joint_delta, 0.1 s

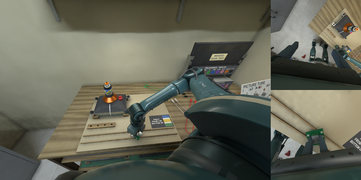R joints 76 54 -112 126 -118 69 57, 314 -204 37, 1 -1 -100, 38 -93 1, 19. L joints 146 11 -139 47 -31 108 -159, 500 182 564, 0 0 -100, 0 -100 0, 110. Torso joints 421. Base. Head -34 39. Camera 100 -49 581, 64 -44 -62, -57 -82 0

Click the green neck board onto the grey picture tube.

R507502504504509505495482 L500500500500500500500500 B500500500 E500500
